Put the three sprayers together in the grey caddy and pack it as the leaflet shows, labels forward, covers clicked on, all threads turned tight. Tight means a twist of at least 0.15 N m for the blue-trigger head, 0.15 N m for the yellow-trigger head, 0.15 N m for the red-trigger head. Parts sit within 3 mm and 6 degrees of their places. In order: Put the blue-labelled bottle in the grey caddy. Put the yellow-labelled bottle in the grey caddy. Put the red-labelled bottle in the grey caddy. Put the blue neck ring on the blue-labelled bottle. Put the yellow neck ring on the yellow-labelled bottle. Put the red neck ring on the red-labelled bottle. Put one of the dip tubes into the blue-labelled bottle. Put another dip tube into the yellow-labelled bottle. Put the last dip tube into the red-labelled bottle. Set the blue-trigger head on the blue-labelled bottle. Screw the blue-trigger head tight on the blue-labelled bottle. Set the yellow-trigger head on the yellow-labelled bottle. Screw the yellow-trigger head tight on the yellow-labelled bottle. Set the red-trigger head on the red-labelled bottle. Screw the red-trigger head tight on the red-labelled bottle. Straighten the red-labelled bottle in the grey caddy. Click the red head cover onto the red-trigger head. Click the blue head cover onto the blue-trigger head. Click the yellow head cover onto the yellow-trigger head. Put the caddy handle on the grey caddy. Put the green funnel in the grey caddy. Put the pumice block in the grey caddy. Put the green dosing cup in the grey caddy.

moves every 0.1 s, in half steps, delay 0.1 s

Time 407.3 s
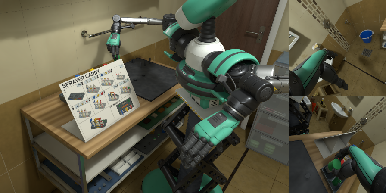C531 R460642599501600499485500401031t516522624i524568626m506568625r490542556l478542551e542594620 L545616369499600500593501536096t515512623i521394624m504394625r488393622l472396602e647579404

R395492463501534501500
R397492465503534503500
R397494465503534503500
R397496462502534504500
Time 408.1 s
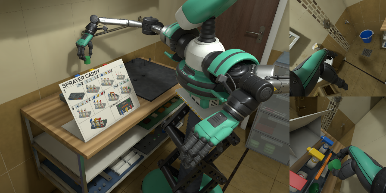C531 R417640583501600499441500419031t516522624i524568626m506568625r490542556l478542551e511598610 L545616369499600500593501536096t515512623i521394624m504394625r488393622l472396602e647579404

R423558456503528503500
R439574457503524503500
R459592462503518503500
R472600466503512503500
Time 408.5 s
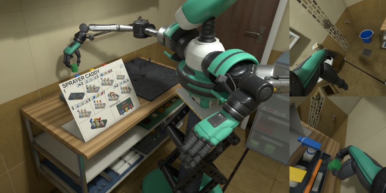C531 R401651573501600499426500432031t516522624i524568626m506568625r490542556l478542551e499601601 L545616369499600500593501536096t515512623i521394624m504394625r488393622l472396602e647579404

R482604470501510501500
R486602471500508503500
R489588476500506503500
R494568483501504501500e485518478
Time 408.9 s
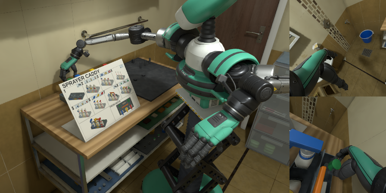C531 R396672566501600499421500438031t516522624i524568626m506568625r490542556l478542551e494607595 L545616369499600500593501536096t515512623i521394624m504394625r488393622l472396602e647579404

R498542493
R500520500
R501508501
R500502500
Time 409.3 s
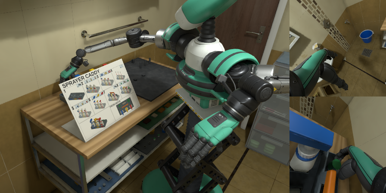C531 R395682564500600500420500440031t516522624i524568626m506568625r490542556l478542551e492610591 L545616369499600500593501536096t515512623i521394624m504394625r488393622l472396602e647579404

hold
hold
hold
R502506504496500502500
R505512507494500503500
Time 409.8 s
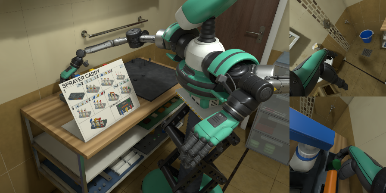C531 R395682564500600500420500440031t516522624i524568626m506568625r490542556l478542551e492610591 L545616369499600500593501536096t515512623i521394624m504394625r488393622l472396602e647579404

R505516507496500502500
R501514501
R500510500
hold
